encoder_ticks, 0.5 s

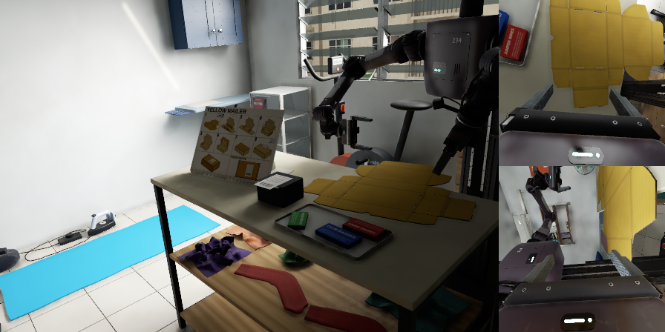R joints 55 65 -94 84 -71 79 73, 308 -210 921, -34 94 0, -1 0 -100, 110. L joints 56 83 -57 113 -74 15 62, 419 298 970, 9 -42 -90, -86 -48 14, 110. Torso joints 750. Base. Camera 1218 1077 1337, -27 -91 -32, -94 32 -9
2671,2787,982,3009,1244,2943,2873,110,2683,2991,1399,3335,1211,2215,2749,110,750,0,0,2048

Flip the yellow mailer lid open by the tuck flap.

2661,2803,1010,3030,1237,2935,2886,110,2690,2991,1409,3338,1196,2221,2755,110,700,0,0,2048
